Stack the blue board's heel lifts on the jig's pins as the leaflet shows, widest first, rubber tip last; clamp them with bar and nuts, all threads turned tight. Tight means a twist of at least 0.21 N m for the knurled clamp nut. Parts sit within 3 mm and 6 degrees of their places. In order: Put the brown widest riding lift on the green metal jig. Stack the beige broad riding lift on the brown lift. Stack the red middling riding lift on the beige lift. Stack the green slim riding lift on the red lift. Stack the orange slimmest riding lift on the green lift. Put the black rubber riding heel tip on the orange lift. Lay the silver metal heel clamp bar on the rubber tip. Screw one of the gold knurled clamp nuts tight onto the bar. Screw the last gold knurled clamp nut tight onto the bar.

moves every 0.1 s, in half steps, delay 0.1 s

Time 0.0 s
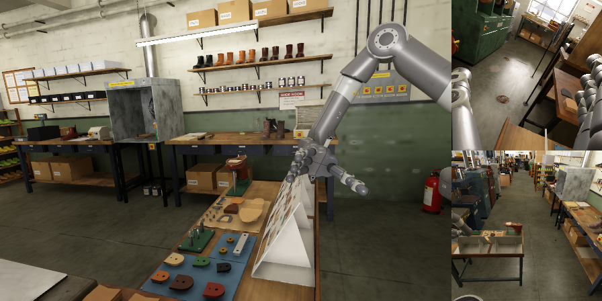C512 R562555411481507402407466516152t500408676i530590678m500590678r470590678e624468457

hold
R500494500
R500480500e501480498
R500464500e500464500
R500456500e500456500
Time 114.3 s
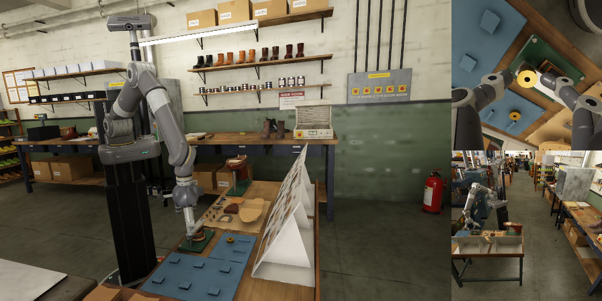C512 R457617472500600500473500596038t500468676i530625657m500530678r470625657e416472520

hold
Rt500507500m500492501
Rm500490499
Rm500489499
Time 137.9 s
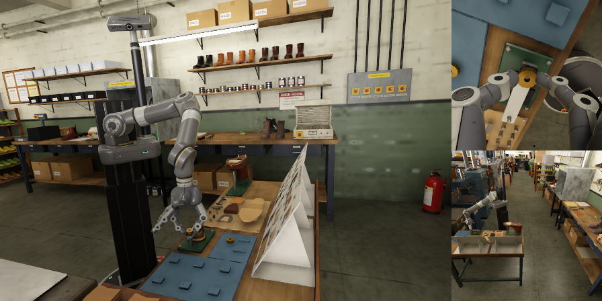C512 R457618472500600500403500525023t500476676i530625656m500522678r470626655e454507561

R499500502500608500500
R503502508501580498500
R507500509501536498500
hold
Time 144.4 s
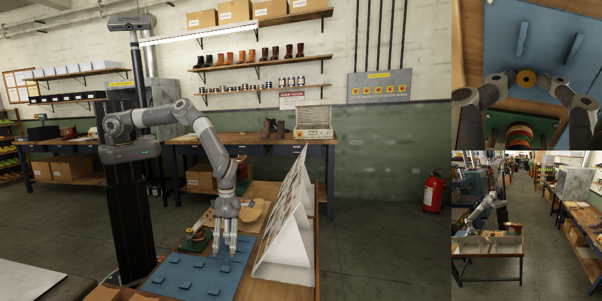C512 R495632475500600500481500402026t500474676i530625657m500523678r470625657e452513549

Rt500509497i500496504m500486495r500496503
Rt500514495i500492507m500477491r500492507
R499490497t500515494i500491508m500477491r500492506
R498466499500496500500t500516494i500492507m500477491r500492506
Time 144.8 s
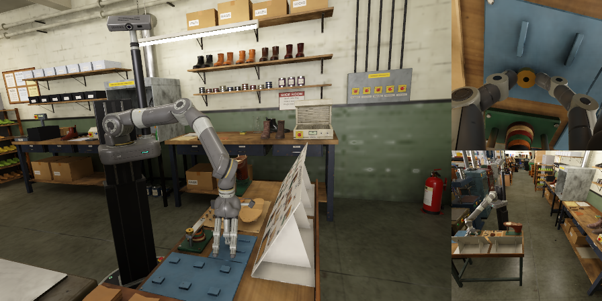C512 R495632476500600501481501402023t500475676i530622660m500521678r470621660e452513549

R497444503500474500500i500491506r500492506
R491436507500440500500i500493505r500492505
R488438508500414500500r500492505e486436503
R485446509499404502500i500501500r500492505
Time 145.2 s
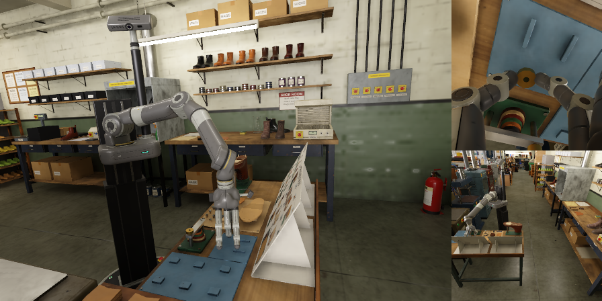C512 R494622476501600500504500400022t500476675i530608670m500521678r470611667e451504550

R484458513499400502500r500492505
R479468515499400502500i500501499r500492505
R476480516501400503500i500499501
R475490518501400503500i500496502
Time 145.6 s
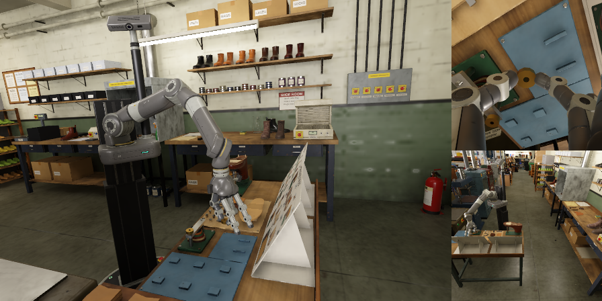C512 R490612479500600500578500437022t500476675i530608670m500521678r470601674e444487548

R474498520502400501500e474462485
R472498519500400500500i500499501
R471498518500400500500i500497502
R472498521500400500500
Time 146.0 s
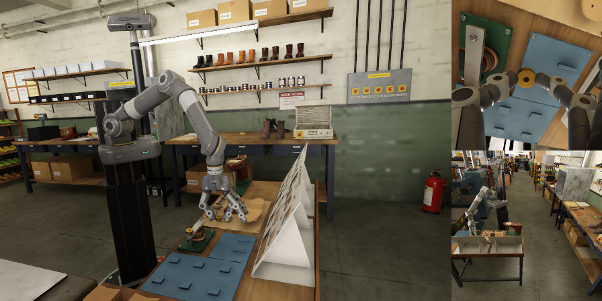C512 R485612483500600500600500500022t500476675i530604672m500521678r470599675e439480545

R472500519499400502500i500502499
R474500520499400502500e472474479
R474500520502402501500e470476479
R472500519502402501500
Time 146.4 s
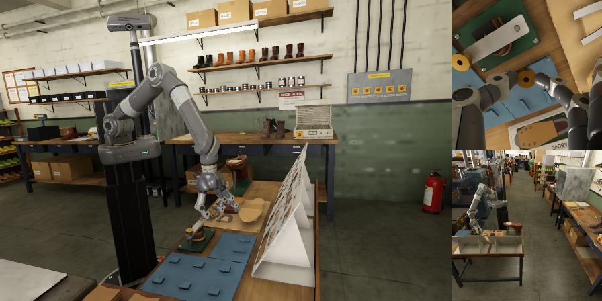C512 R478612488500600499564500577022t500476675i530604673m500521678r470599675e430471538

R472500519500402500500
R474498520500400500500
R474500520500400500500
R475504518500400500500
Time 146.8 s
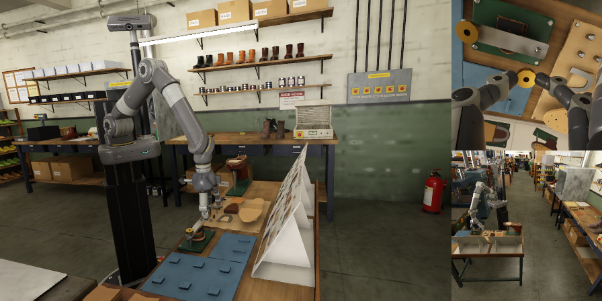C512 R473612492500600500502500600022t500476675i530606672m500521678r470599675e424467534

R476508516502404501500e449496446
R479508513502408501500e438506430
R483508508502422501500e443512434
R491506507501444498500e458512452
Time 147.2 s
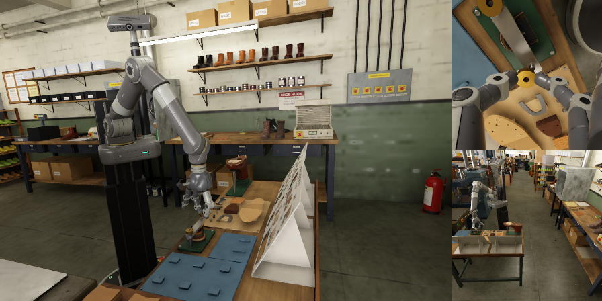C512 R468613495500600500434500575022t500476675i530606672m500521678r470599675e413466523

R495504507501466498500e473508471
R497502503500486500500e489504489
hold
hold
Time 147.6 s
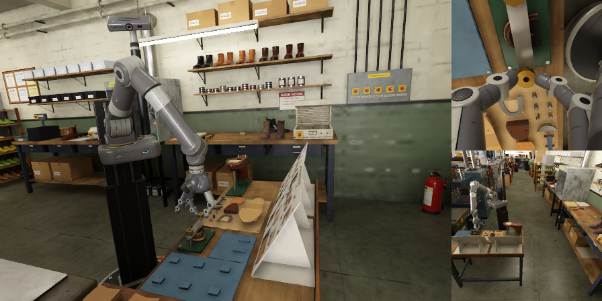C512 R466614496500600500414500552022t500476675i530606672m500521678r470599675e407468516

Rt500515495i500504498r500505497
Rr500509495
R500500500500500500500r500509495
Ri500506496r500509494
Ri500508495r500509494
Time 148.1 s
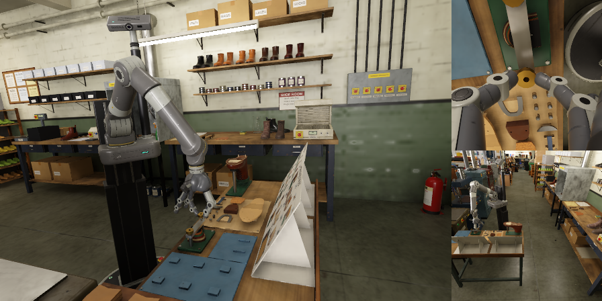C512 R466614496500600500415500552022t500476675i530609670m500521678r470606671e407468516

Rr500509494
R500498500r500509494
Ri500503497
hold
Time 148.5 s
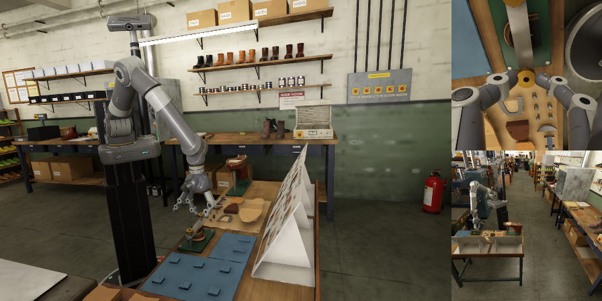C512 R466614496500600500415500552022t500476675i530615665m500521678r470618663e407468516

hold
R498506499500498500500
R496512500e497510488
R496512500e494512484
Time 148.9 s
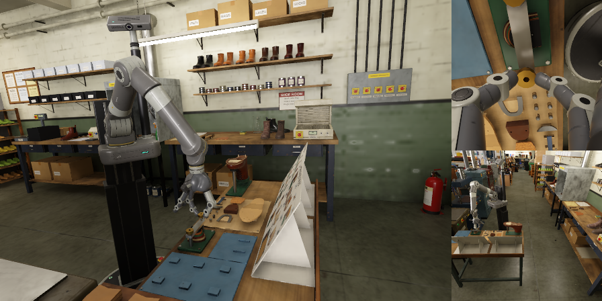C512 R466614496500600500414500552022t500476675i530613667m500521678r470617664e407468516

R498510499e497512488
Re498506495
hold
hold
